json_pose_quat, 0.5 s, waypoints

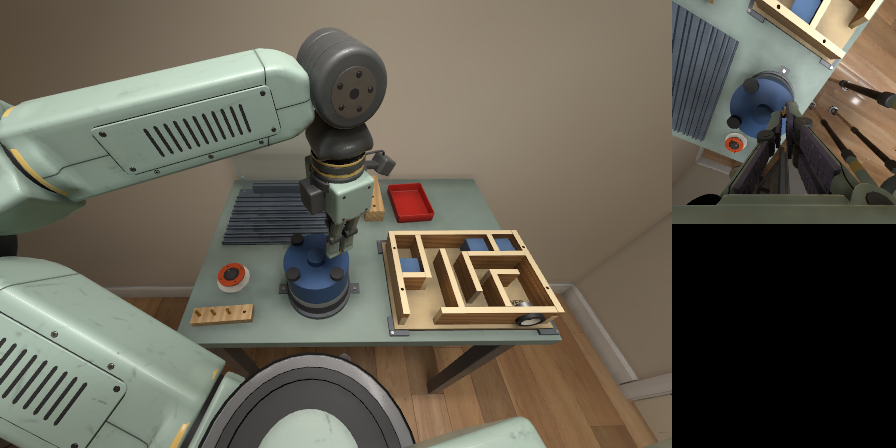R 484 -82 202, -1 1 -100, -96 -29 0, 4. Base. Head -14 49. Camera 232 -19 543, 64 -16 -75, -24 -97 0
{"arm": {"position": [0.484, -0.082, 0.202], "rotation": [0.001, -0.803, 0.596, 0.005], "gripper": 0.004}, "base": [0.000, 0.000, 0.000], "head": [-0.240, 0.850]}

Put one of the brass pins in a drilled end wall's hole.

{"arm": {"position": [0.478, -0.282, 0.193], "rotation": [-0.002, -0.804, 0.595, 0.002], "gripper": 0.000}, "head": [-0.239, 0.850]}
